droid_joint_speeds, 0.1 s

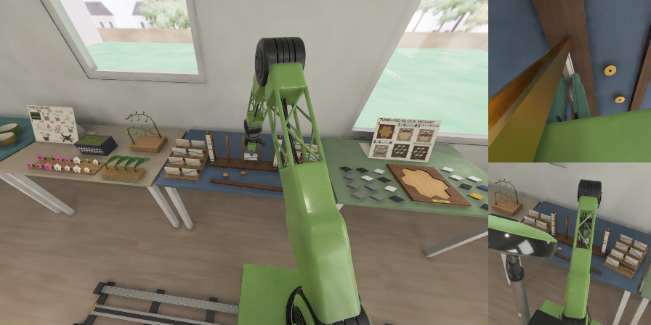R joints -18 49 101 -3 25 -69, 861 247 845, 8 0 -100, -100 0 -8, 10. Torso joints 663. Base. Camera 21 204 1588, 71 8 -70, 11 -99 0

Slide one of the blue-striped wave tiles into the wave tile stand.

[0.00, 0.13, 0.00, -0.02, -0.13, 0.02, 0.93, 0.000, 0.000, 0.000, 0.00]
